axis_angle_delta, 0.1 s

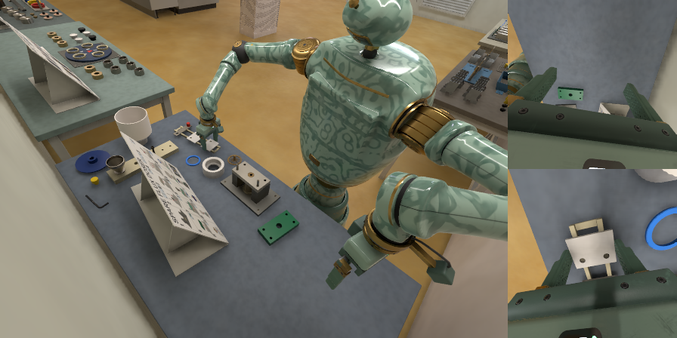R 416 -399 23, 0 0 -100, 90 43 0, 69. L 434 389 329, 0 1 -100, 100 0 0, 110. Base. Camera 730 436 792, -39 -57 -73, -86 50 7

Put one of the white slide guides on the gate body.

right position: 0.0 0.5 1.5; rotation: 0.00 0.05 -1.00 0.5; gripper: 5.9
left position: 0.0 0.0 0.0; rotation: 0.04 0.17 -0.98 0.2
